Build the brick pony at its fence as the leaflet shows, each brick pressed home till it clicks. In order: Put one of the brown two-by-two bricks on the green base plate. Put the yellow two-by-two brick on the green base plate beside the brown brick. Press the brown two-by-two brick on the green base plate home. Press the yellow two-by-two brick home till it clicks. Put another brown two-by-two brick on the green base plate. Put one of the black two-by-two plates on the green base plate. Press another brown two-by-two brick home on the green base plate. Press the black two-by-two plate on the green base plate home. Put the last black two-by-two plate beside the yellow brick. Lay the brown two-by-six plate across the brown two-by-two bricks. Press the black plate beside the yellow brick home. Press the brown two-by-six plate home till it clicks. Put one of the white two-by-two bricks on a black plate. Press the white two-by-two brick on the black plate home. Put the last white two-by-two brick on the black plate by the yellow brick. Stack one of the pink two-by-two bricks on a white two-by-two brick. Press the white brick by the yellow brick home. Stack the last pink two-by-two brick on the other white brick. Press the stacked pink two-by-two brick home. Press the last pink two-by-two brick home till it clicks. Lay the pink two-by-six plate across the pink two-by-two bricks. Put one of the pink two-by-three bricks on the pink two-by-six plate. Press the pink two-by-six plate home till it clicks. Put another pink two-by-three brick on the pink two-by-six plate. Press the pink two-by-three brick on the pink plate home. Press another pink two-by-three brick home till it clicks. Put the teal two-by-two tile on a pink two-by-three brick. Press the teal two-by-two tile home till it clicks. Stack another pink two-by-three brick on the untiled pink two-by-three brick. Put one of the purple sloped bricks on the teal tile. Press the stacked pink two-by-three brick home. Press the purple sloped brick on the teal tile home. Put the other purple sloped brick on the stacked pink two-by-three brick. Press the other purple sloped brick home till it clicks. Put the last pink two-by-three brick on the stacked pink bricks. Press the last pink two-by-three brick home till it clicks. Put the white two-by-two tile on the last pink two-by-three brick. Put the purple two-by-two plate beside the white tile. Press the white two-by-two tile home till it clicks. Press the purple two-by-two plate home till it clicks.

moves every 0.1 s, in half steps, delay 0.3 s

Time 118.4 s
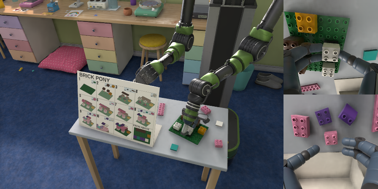C539 R481698466500600499595500468043t500470630i512529631m488529631e547637532 L545703424502600502441503419027t500522629i512478630m488478630e624627485

L502510501
L502510501
L502510501
L503510502
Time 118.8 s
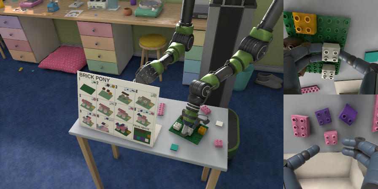C539 R481698466500600499595500468043t500470630i512529631m488529631e547637532 L545705424502600502441503419027t500522629i512478630m488478630e623627485

hold
hold
hold
hold
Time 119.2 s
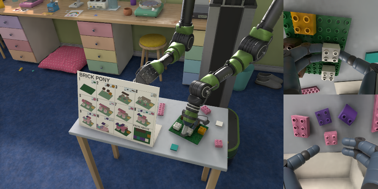C539 R482698466500600499595500468043t500470630i512529631m488529631e547637532 L545705424501600502441502419027t500522629i512478630m488478630e623627485

R502508501 L503502502t500496499i500504499m500504499
R503520499502498501500 L503500502t500499500i500501500m500501500
R503532499 Lt500501500i500499500m500499500
R503536499 L503496502t500502500i500498500m500498500
R502536501 L503484502t500503500i500497500m500497500
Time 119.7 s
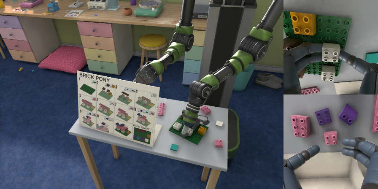C539 R482699466500600499595500468043t500470630i512529631m488529631e547637532 L545706424501600502441502419027t500522629i512478630m488478630e623627485

R503532502t500504500i500496500m500496500 L502468501t500499500i500500501m500501500
R503526502t500505500i500495500m500495500 L502462501497500501500t500496499i500503500m500503500
R503520502t500505500i500495500m500495500 L502468501t500493498i500505499m500505499
R502512501t500505500i500495500m500495500 L503478499498500503500t500498500i500503500m500502500
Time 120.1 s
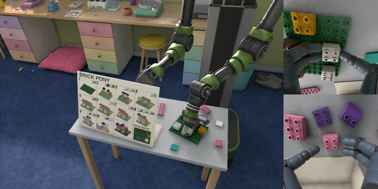C539 R482704466500600500595500469043t500470630i512529631m488529631e547637531 L545705424502600502441503419031t500525629i512476630m488476630e623627485

Rt500505500i500495500m500495500 Lt500497502i500504501m500504501
Rt500505500i500495500m500495500 Lt500497502i500504501m500504501
Rt500501499i500499499m500499499 Lt500496500i500505500m500505500
Rt500503498i500498499m500498499 Lt500495500i500505500m500505500
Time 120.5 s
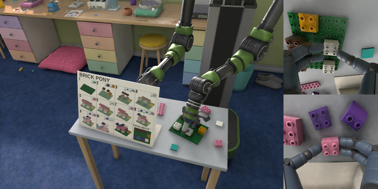C539 R482709466500600500595500469031t500475630i512524630m488524631e547637531 L545700424501600501441501419023t500520628i512479630m488479630e625628486

Rt500506496i500496498m500496498 Lt500495500i500505500m500505500
L502500501t500495500i500505500m500505500
Rt500506497i500495498m500495498 Lt500495500i500505500m500505500
L502500501t500495500i500505500m500505500
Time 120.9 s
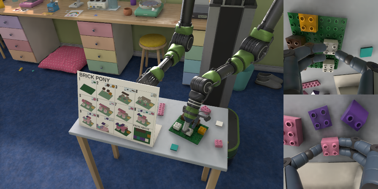C539 R482709466500600500595500469029t500477630i512522630m488522631e546637531 L545699423500600501441501419015t500516629i512484630m488484631e625628486

L502500501t500495500i500505500m500505500
Rt500505498 Lt500495500i500505500m500505500
L502502501t500499499i500501499m500501499
L503510502t500497498i500503499m500503499
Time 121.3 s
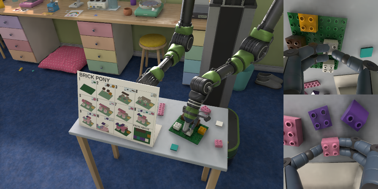C539 R482709466500600500595500469027t500478628i512522630m488522630e546637531 L545700423500600501441501419003t500510629i512490631m488490631e625628486

L503516502t500495497i500504498m500504498
L505520503t500494497i500505498m500505498
L505520503
L507524504
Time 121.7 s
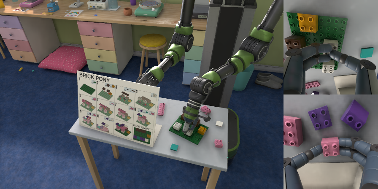C539 R482709466500600500595500469027t500478628i512522630m488522630e546637531 L545700424500600501441501419000t500506629i512494630m488494630e625628486

L507526504
L507526504
hold
hold
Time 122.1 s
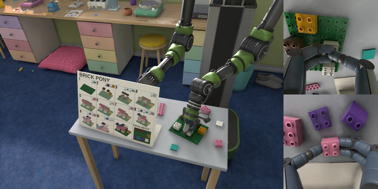C539 R482709466500600500595500469027t500478628i512522630m488522630e546637531 L545702424500600500441500419000t500503627i512496628m488496628e625628486

L507524504501500498500
hold
hold
R499500497
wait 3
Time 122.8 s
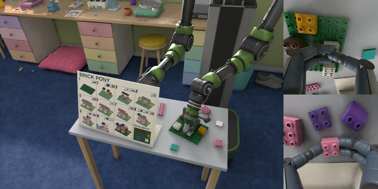C539 R482709466500600500595500469027t500478628i512522630m488522630e546637531 L545702424500600500441500419000t500503626i512497627m488497627e625628486

R504478498500498500500 L503504502
R509454496500494500500 L500484500
R526434492500482500500 L500474500
R548426486500468500500 L503468499i500502500m500502500
R566426483500456500500 L522470494499492502500t500504501i500495501m500496501
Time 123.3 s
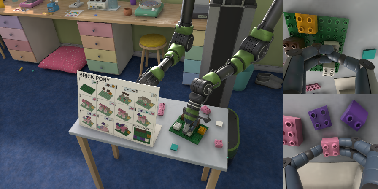C539 R482708466500600500595500469027t500478628i512522630m488522630e546637530 L545702424500600500441500419000t500503626i512497627m488497627e625628486

R576430477500450500500 L544478484500482500500t500517502i500485501m500485501
R580440470501446498500 L566484471500470500500t500524502i500481501m500481501
R579450463501444498500 L578484462500462500500t500522501i500480501m500480501
R578460458499444497500 L584486459498460499500i500486500m500486500
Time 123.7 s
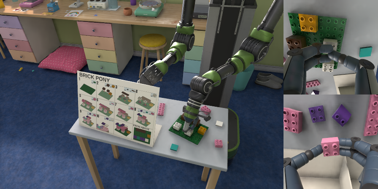C539 R488697463500600500599500484027t500478628i512522630m488522630e550638535 L546698423500600501442501419000t500504628i512495629m488496629e626629486

R577470455499442497500 L589484459498458499500i500492500
R579480451499442497500 L588486461498458499500m500496500
R580490447499442497500t500505499m500494498 L587488463500460500500
R578502441501444498500 L578496465501464498500
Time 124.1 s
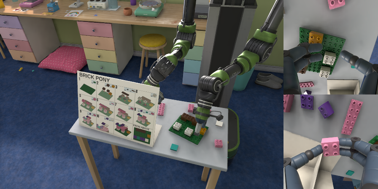C539 R501688458500600501599500516027t500478628i512522630m488522630e553638539 L557696418500600501459501409037t500529630i512474631m488474631e632631487

R578512437501446498500 L567506469501468498500
R578522434499446497500 L544518480
R574528437499450497500 L524530491498488499500
R567534442499454497500 L510524499498496499500
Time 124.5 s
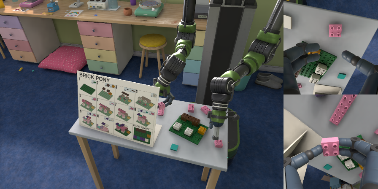C539 R514686449501600501588499548027t500477629i512522630m488522630e553638539 L572694411500600501481501402043t500531630i512471631m488471631e637633488

R558538448498462499500 L503514502
R542542464498472499500
R524542479498484499500
R511530493
